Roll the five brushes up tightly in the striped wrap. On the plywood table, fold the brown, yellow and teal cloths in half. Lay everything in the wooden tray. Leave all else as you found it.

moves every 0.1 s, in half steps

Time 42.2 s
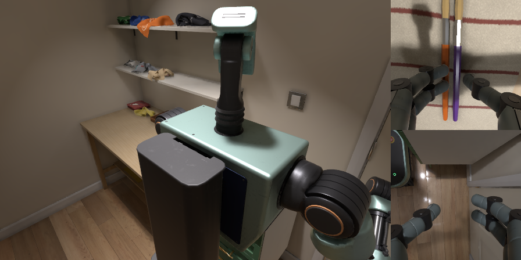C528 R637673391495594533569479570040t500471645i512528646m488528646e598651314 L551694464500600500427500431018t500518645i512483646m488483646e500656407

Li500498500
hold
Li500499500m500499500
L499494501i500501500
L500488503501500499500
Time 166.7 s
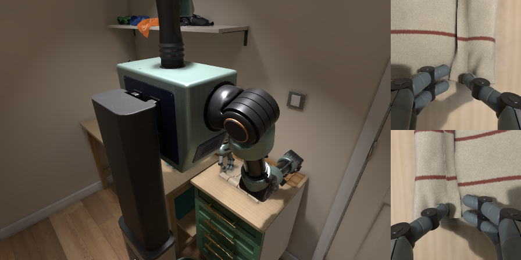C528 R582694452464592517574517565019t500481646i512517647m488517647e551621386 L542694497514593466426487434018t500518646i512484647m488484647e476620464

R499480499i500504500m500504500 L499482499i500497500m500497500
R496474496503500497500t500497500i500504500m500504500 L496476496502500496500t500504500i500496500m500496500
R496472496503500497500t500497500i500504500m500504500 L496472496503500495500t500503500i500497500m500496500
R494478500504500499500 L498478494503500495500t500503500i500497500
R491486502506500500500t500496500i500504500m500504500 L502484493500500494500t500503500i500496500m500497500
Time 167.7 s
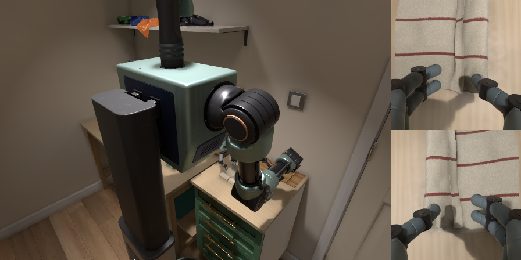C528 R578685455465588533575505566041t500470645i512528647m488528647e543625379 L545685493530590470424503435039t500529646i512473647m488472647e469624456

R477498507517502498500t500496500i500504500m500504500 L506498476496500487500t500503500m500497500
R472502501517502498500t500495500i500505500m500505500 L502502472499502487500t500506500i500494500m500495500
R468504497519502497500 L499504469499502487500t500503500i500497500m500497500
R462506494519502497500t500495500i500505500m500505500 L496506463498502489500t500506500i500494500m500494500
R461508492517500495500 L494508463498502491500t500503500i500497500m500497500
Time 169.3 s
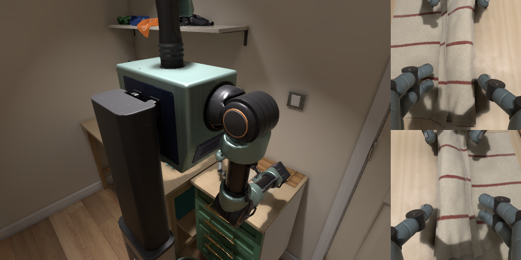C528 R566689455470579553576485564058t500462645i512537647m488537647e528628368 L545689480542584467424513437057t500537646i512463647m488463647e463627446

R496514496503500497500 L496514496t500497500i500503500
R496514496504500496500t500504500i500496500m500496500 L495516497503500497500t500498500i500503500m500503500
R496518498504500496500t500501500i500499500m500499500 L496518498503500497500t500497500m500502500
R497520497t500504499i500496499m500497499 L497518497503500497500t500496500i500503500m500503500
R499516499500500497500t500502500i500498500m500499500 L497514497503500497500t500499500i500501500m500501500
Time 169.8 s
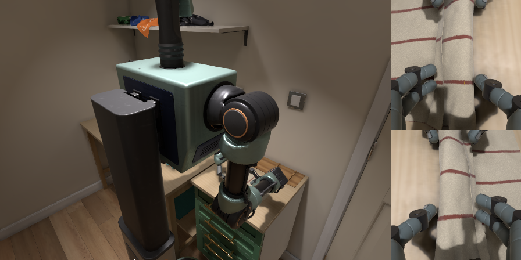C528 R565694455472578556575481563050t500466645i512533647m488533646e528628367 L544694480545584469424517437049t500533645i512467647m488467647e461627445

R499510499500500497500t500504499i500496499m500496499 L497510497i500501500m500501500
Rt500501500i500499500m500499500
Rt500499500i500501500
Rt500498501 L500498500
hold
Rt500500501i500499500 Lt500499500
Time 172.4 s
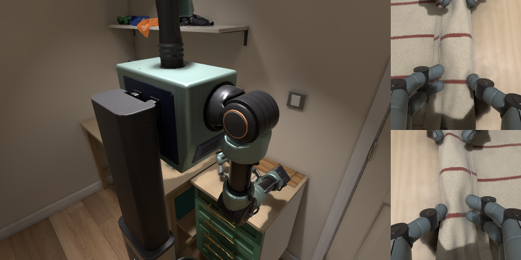C528 R566695455466580550576492564023t500480644i512520646m488521646e532628370 L545695480538585463423506436030t500524645i512477647m488477647e465626449

R501496501491500511500t500499500m500501500 L503496500492500509500t500501500
R503496503492500509500t500497501i500501500 L503496500492500509500m500501500
R501496501492500509500t500496501i500502500m500502500 L501496501492500509500
R501496501492500509500t500497501 L501496501491500511500i500501500
R501496501492500509500 L503498503492500509500t500499500
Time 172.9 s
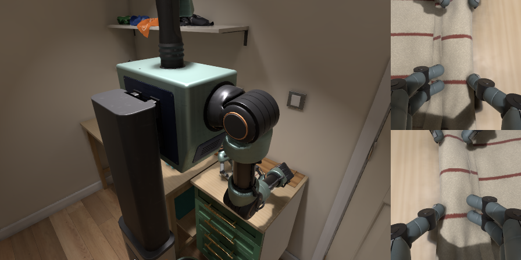C528 R566694456459580544577504564028t500477645i512522646m488522646e537627374 L546694481530585456423494436030t500524645i512477647m488477647e470624454

R503496503492500509500 L503498503492500509500
R503496503492500509500 L503498503492500509500
R503496500492500509500t500501500 L503496500492500509500
R503498500494500508500m500499500 L500496500494500508500
R500498500496500504500 L500496500496500504500
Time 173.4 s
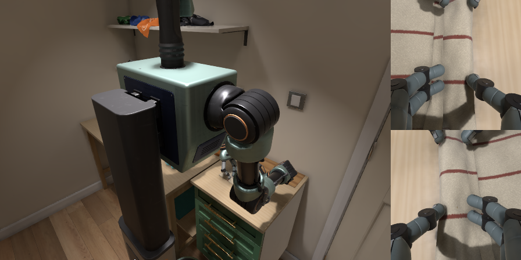C528 R567694456452579539576515564028t500477645i512522646m488522646e542625378 L546694481523584450424483437028t500523645i512478647m488477647e475622459

R499498499
R499498499500500500500
L499498499
Rt500499500
hold
hold
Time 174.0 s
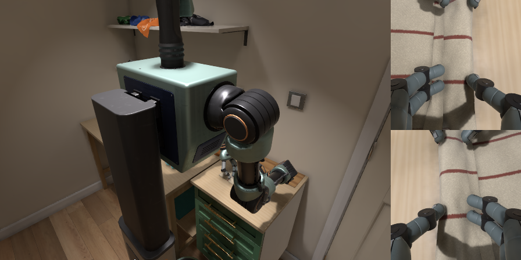C528 R567694456452579538576515564028t500477645i512522646m488522646e543625378 L546694481523583450424483437028t500523645i512478647m488477647e476622460

hold
hold
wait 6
Rm500501500 Lt500501500
hold
R497496497501500499500t500498500i500502500m500503500 L497496497501500499500t500502500i500498500m500498500
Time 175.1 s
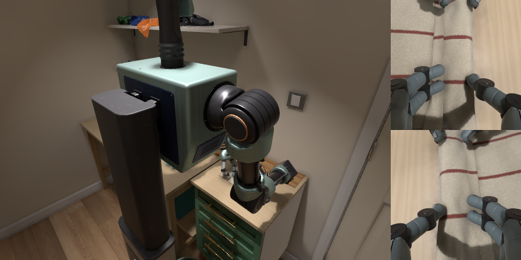C528 R567694456452579538576515564028t500477645i512522646m488522646e543625378 L546694481523584450424483437029t500524645i512478647m488477647e475622460

R495494497504500496500 L496494496504500496500t500502500
R493494495505500493500t500496500i500504500m500503500 L495494494505500493500t500503500i500496500m500497500
R492494494506500492500 L492494494508500491500
R493496495509500489500t500496500i500504500m500503500 L493496495509500489500t500504500i500496500m500496500
R493498495511500488500t500498500 L493498493511500488500m500497500
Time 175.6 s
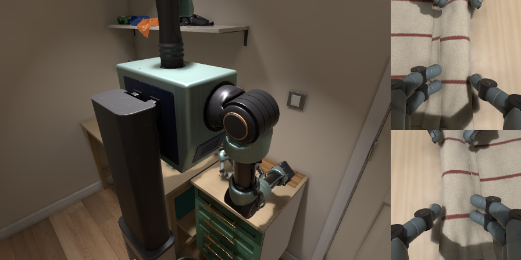C528 R566693455459580543577505564038t500472646i512527646m488526646e538626375 L545693480530585456424493436038t500528645i512473647m488473647e471624455

R492500494512500487500t500497500i500503500m500503500 L493500493512500487500t500503500i500497500m500497500
R493502493514500485500 L492502494514500485500
R493502493514500485500t500499500 L493502495512500484500
R493504495512500484500 L493504495512500484500
R495504497512500484500t500501500 L495504497512500484500i500501500
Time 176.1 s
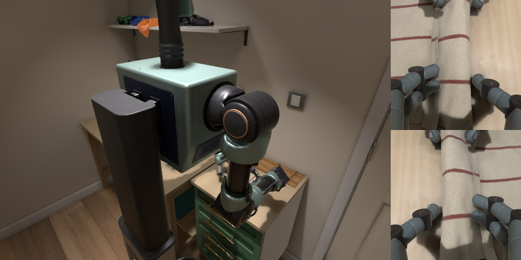C528 R565694454470579553576486564042t500470646i512529646m488529646e530628369 L544694479542584466424512436042t500530645i512471647m488471647e463627447

R497504497514500485500i500499500 L497504497514500482500
R497504497514500485500i500500501 L497504497514500485500m500501500
R497504497511500488500t500504499i500497500m500497500 L497504497509500489500t500499500
R499502499506500492500t500501500i500499500m500499500 L499502499506500492500
L500500500
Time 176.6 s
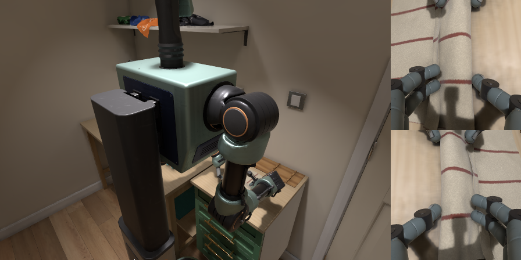C528 R565695454478577560574473562038t500472645i512528647m488527646e524628365 L544695479551582473426526438041t500529645i512472647m488472647e458628442

hold
Rt500499500
hold
Rt500501500
R499498499501500499500t500504499i500497499m500498500 L499498499501500499500t500497499i500503499m500503499
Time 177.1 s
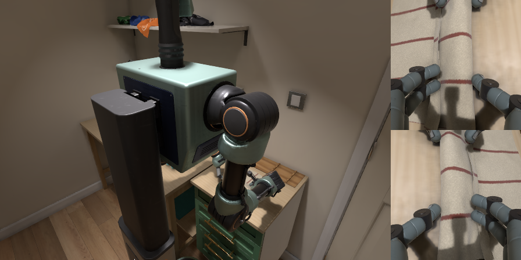C528 R565695454478577560574473562038t500472645i512528647m488527646e524628365 L544695479551582473426526438040t500529645i512472647m488472647e458628442

R499498499503500497500 Lt500496499
R499498499503500497500t500504499i500497499m500497499 L499498499503500497500i500504499m500504499
R499498499503500497500t500501501i500498501m500498501 Li500502500m500502500
R499498499503500497500t500501500i500500501m500499500 L497500497502500496500t500501501i500499501m500499501
R499500499502500496500t500502500i500499500m500498500 L497500497502500496500t500498500i500501500m500501500
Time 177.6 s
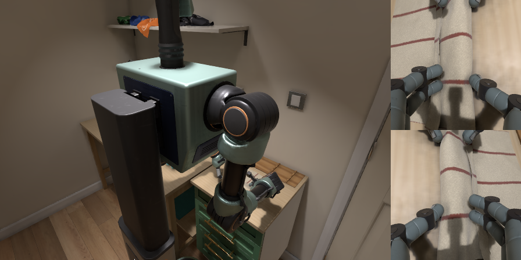C528 R565695454480576562573469561032t500476645i512525647m488525646e523628364 L544695479553581475426529439034t500526645i512474646m488475646e457628441

R499500499502500496500t500501500m500499500 L499500499503500497500t500499501i500502501m500502501
R497498500504500496500t500503500i500497500m500498500 L500498500503498497500t500499500i500502500m500502500
R499498499t500501501m500498501 L499498499503500497500t500497500i500503500m500503500
R499500499503500497500t500501500i500499500m500499500 L499498499503500497500i500503499m500503499
R499500499502500496500t500504499i500497499m500497499 L499498499503500497500t500497499i500503499m500503499
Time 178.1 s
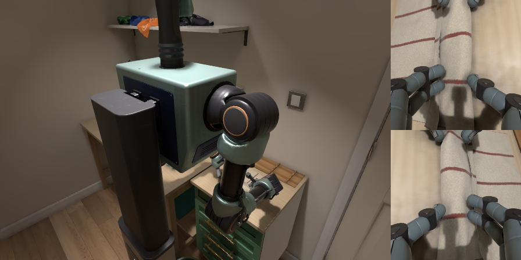C528 R565695454482575564572465561027t500478645i512522646m488522647e522628363 L544695479555580477427532439027t500523645i512478646m488478646e456628440

R499498499503500497500m500496499 L499500499502500496500t500497499i500503499m500503499
R499498499503500497500 L499500499502500496500
R499498499503500497500i500498500 L499498499503500497500t500498500
Rt500502500 L499498499i500501500
Rm500499500 Li500501500m500502500
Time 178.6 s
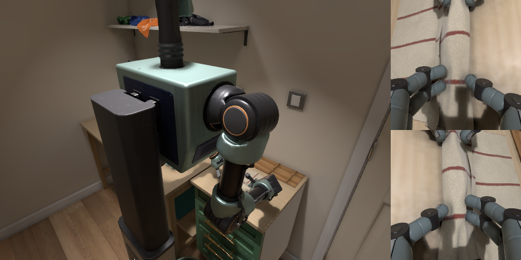C528 R565695454484574565571463560020t500482644i512519646m488519646e521628362 L544695479557579478428535440023t500520644i512480645m488480646e455628439

Ri500499500m500499500 Lt500499500
Rt500501500i500499500m500498500 Li500501500
Rt500501500i500498500 Lt500499500i500501500m500502500
Lm500501500
hold
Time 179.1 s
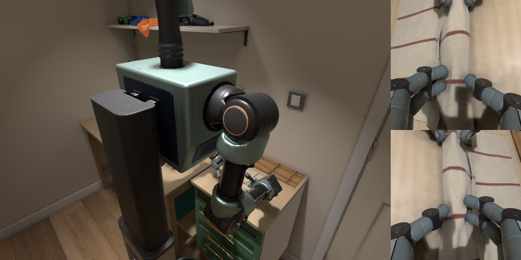C528 R565695454484574565571463560017t500483644i512518646m488518646e521628362 L544695479557579478428535440022t500520644i512481645m488480646e455628439

Lm500502500
hold
hold
hold
hold
hold
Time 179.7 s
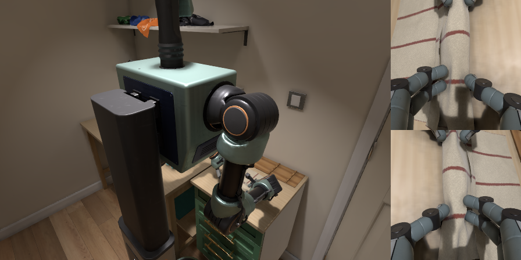C528 R565695454484574565571463560017t500483644i512517646m488518646e521628362 L544695479557579478428535440022t500520644i512482645m488480646e455628439

hold
hold
hold
hold
hold
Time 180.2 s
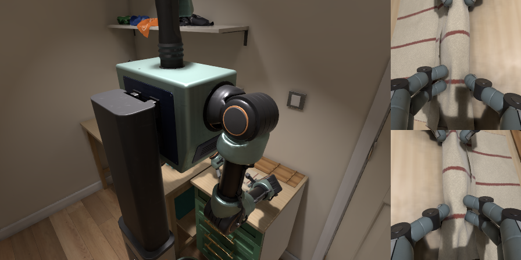C528 R565695454484574565571463560017t500483644i512517646m488518646e521628362 L544695479557579478428535440022t500520644i512482645m488480646e455628439

hold
hold
Rt500501500
hold
Lt500499500
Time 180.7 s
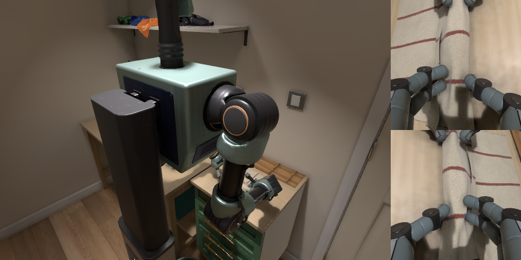C528 R565695454484574565571463560017t500484644i512517646m488518646e521628362 L544695479557579478428535440022t500520644i512482645m488480646e455628439

Li500501500m500503499
Rm500498500 Lt500498500
hold
hold
Li500501501
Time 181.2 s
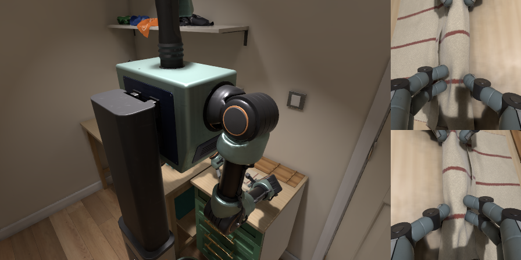C528 R565695454484574565571463560017t500484644i512517646m488518646e521628362 L544695479557579478428535440020t500518644i512482645m488481646e455628439

Rt500501500 Lm500503500
Li500501500
Lt500498500i500502500m500504500
hold
hold
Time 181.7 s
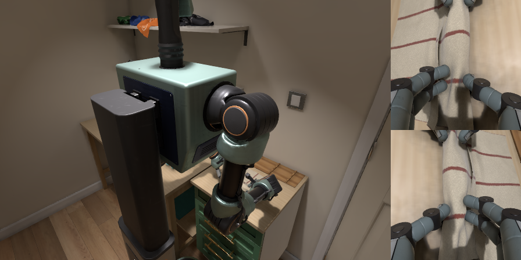C528 R565695454484574565571463560016t500484645i512517646m488518646e521628362 L544695479557579479428535440018t500518645i512484646m488481646e455628439

Lt500498499m500504499
hold
Lt500499500
hold
Lt500499500
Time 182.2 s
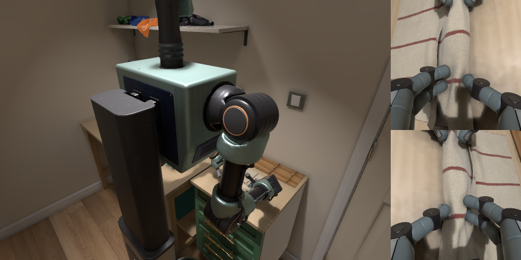C528 R565695454484574565571463560016t500484645i512517646m488518646e521628362 L544695479557579479428535440017t500517645i512485646m488482646e455628439

hold
Lm500503500
Lt500500501i500499500
R499500499497500503500m500499500 L499500499497500503500m500502500
R500498500494500505500 L501500499493500507500
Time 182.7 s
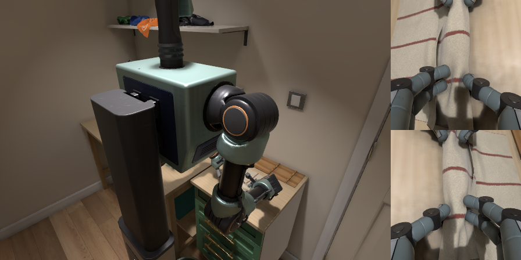C528 R565695454483575564571465560016t500484645i512517646m488518647e522628362 L544695479556580477428534440018t500518645i512484646m488481647e455628439

R501498501491500511500 L503500500491500511500
R503498503488500513500t500499500 L503500500489500515500
R501498501488500513500 L503500500488500516500
R501498501488500513500 L500500500486500515500
R500498500489500515500t500501500m500497499 L500498500488500513500
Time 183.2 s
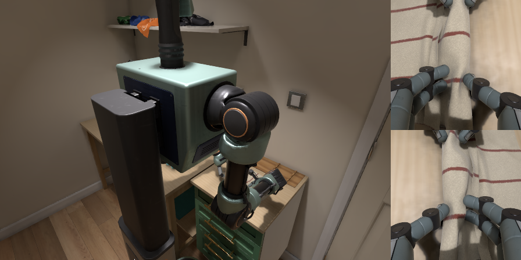C528 R565695455474578556575480563018t500483645i512517646m488519647e527628366 L544695480546583469425518437018t500518646i512484646m488481647e460627445

R500498500489500515500t500502500i500499500 L500498500488500513500
R501498501488500513500 L503498500488500513500
R501498501488500513500 L501498501489500515500
R501498501488500513500 L501498501489500515500
R501498501488500513500 L501500501486500515500m500502500
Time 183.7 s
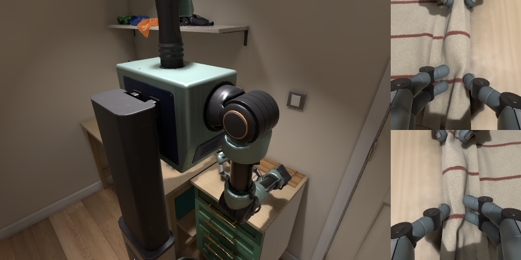C528 R566694455463580547577497564016t500484645i512516646m488518646e533627371 L545694480535585460423501436017t500518646i512484646m488483646e467626451

R501498501488500513500m500498500 L501500501486500515500
R501498501489500515500t500499500i500501501 L500500500489500515500
R501498501489500515500m500499500 L500500500489500515500
R501496501488500513500 L501500499486500515500
R501496501488500513500 L501500501486500515500i500501500
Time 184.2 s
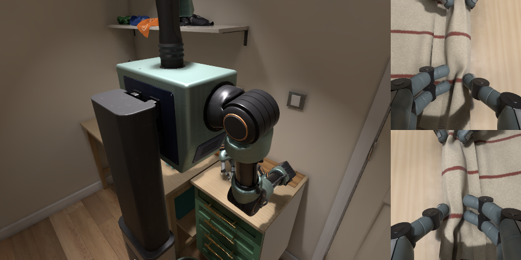C528 R566694455453579539576514563018t500483645i512518646m488518646e540626376 L545694480523584450424483437016t500518646i512484646m488485646e474623458

R503498503488500513500 L501500501488500513500
R503498503489500515500 L501498501488500513500m500499501
R501496501489500515500 L500498500488500513500
R501496501488500513500 L503498500489500515500
R501496501491500511500 L500498500492500512500
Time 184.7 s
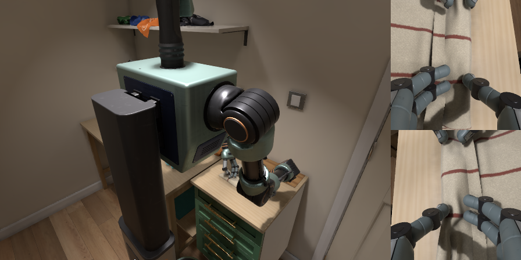C528 R567694456443576531573530561017t500483645i512518647m488517646e548623383 L546694481513580442427468439015t500517646i512484646m488486646e482617466

R501496499494500508500 L500498500494500508500
L499498499496500504500t500502500i500498501m500496501
Lm500495501
Rt500498500m500501500 Lm500494501
Li500499500
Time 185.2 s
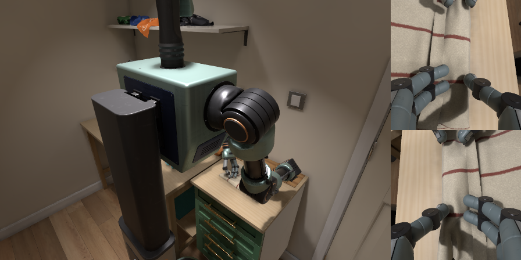C528 R567693456440575529572534560018t500482645i512518647m488518646e551622384 L546693481510579440429464440019t500519646i512483647m488484646e484615469

Lm500495501
hold
Lm500495501
hold
Rm500500501
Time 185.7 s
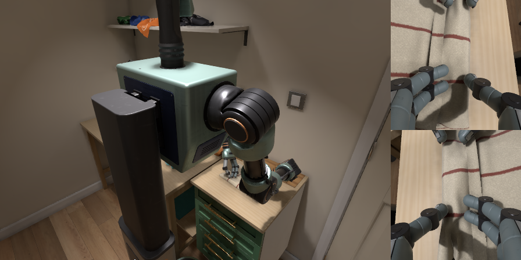C528 R567693456440575529572534560020t500481645i512518647m488518646e551622384 L546693481510579440429464440020t500519646i512483647m488483646e484615469

Lm500495501
R497498500501500499500 L499498499501500499500m500495501
R497498500503500495500t500499500i500501500 L499498499503500495500i500499500m500494501
R499496499508500491500 L497496497508500491500
R497492497511500488500t500499500i500502500m500501499 L497494497512500487500t500502500i500498500m500494501
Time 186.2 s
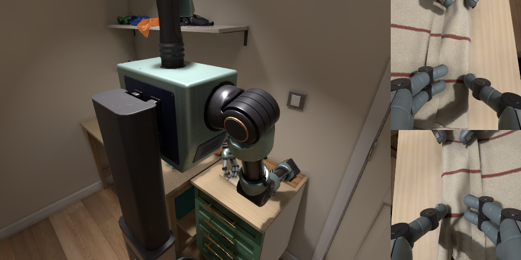C528 R567693456444577532574528562021t500480645i512518647m488518647e548623383 L546693481514581443427470439022t500519646i512482647m488479647e481617466

R496492496512500487500 L496492496512500484500
R497492497512500484500t500498500i500503500m500503499 L497492497512500484500t500503500i500497500m500499500
R499494499512500484500m500503500 L499492499512500484500m500502500
R499494499514500485500t500497500i500503500m500503500 L499494499514500485500t500502500i500497500m500501500
R499496499509500489500t500497500i500503500m500503500 L499496499509500489500t500502500i500497500
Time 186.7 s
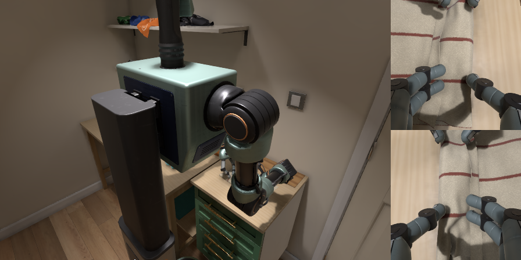C528 R567692456455579541576510564027t500478645i512522647m488521646e540626376 L546692481526584453424488436028t500523646i512478647m488477647e473623457

R499498499505500493500t500497500m500503500 L500496497505500493500t500502500
R500498500501500499500t500497500i500503500m500504500 L500498500t500503500i500497500m500497500
R501500501t500497500i500503500 L501500501500500500500t500502500i500499500m500498500
R503500503499500501500t500496500i500504500m500504500 L503502503497500503500t500504500i500496500m500496500
R501502501497500503500 L501502501t500502500i500498500m500499500
